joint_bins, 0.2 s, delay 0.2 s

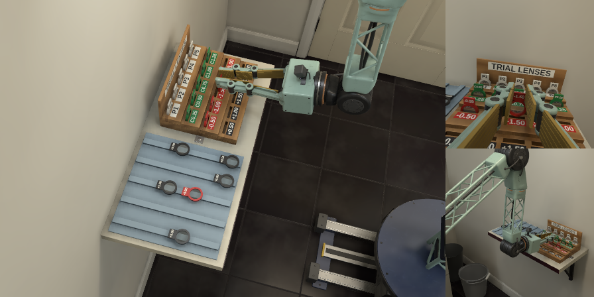R joints 5 56 132 -4 -86 0, 906 -48 92, 98 -1 -20, -1 -100 -1, 22. Torso joints 170. Base. Camera 784 750 1146, 7 -48 -87, -97 -24 6

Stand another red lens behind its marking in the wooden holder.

128 128 128 128 128 128 18 128 128 128 128
